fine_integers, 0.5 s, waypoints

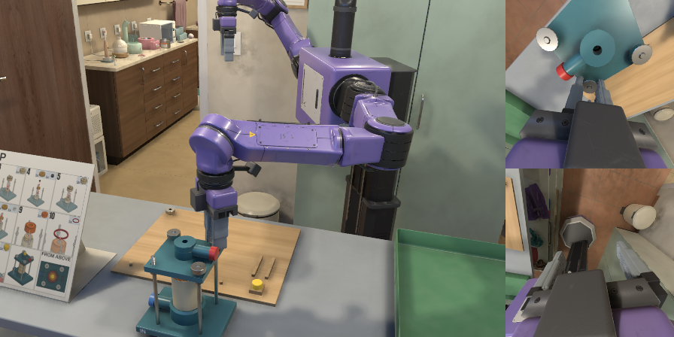R 360 -225 399, 0 0 -100, 0 -100 0, 94. L 477 541 180, 0 0 -100, 29 -96 0, 25. Base. Camera 552 1303 676, -17 -90 -41, -98 18 3
35978,-22453,39891,-31415,3,0,9400,47708,54128,17951,31060,4621,56,2509,0,0,0

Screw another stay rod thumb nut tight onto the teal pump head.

35991,-22470,39884,-31415,10,0,9400,47763,54065,17925,28339,-13572,-4,6,2,0,-2
